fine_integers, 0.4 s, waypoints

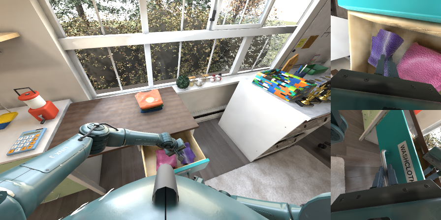R 280 -86 683, 44 78 -45, 53 17 83, 12. L 432 -96 718, 14 -46 -88, -26 84 -48, 9. Base. Head 0 43. Camera 112 0 1378, 73 0 -68, 0 -100 0
27991,-8598,68323,11470,23482,16155,1174,43164,-9647,71822,-4447,29462,-7546,897,0,0,0,12,7529

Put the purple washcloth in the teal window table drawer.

27743,-8537,68259,11669,23417,16299,0,43005,-9054,70346,-4459,29620,-6996,646,-45,-45,-7,12,7534
